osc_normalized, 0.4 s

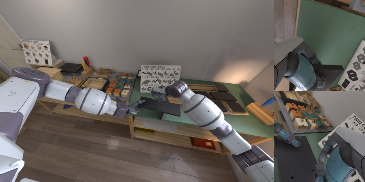R 648 -55 169, 7 6 -100, 76 64 9, 0, tips 24 46 132, 28 69 134, 9 55 79. L 618 42 123, 73 -68 -1, 1 0 100, 10, tips 21 -37 154, 29 -67 154, 6 -68 153. Base. Camera 132 14 753, 70 12 -71, 17 -99 0

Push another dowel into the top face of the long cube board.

[-0.030, -0.005, -0.043, -0.014, -0.003, 0.000, 1.00, 0.000, 0.000, 0.000, 0.000, 0.000, 0.000, 0.000, 0.000, 0.000, 0.000, 0.000, 0.000, 0.000, 0.000, 0.000, 1.00, 0.000, 0.000, 0.000, 0.000, 0.000, 0.000, 0.000, 0.000, 0.000, 0.000, 0.000, 0.000]
